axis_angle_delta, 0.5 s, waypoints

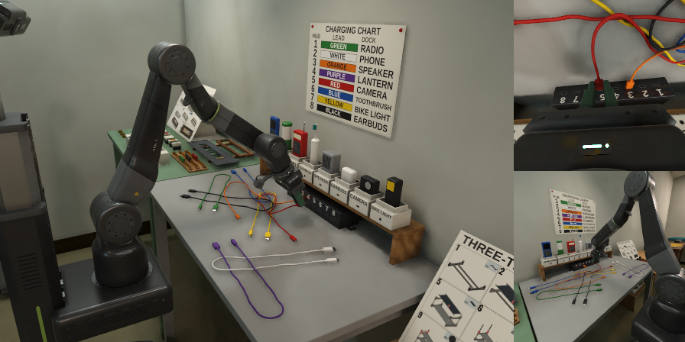R 616 -57 56, 48 -1 -87, 2 100 0, 15. Base. Camera -68 -1038 610, 44 82 -36, 88 -47 1

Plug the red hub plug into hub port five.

position: 2.4 0.2 -2.1; rotation: 0.01 0.14 0.99 0.6; gripper: 0.0
base: -0.1 0.1 0.0
